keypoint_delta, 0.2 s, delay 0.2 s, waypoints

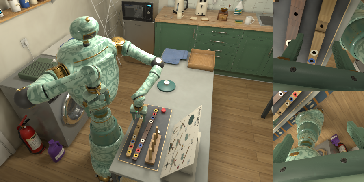R -215 685 678, 0 100 0, -69 0 -72, 110. L -14 1025 891, 0 100 2, -97 0 25, 60. Base. Camera 1127, -2 65 76, 100 3 0

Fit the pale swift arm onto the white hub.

R500500501500500499500500499 L481530466502500500500499495 B500500500
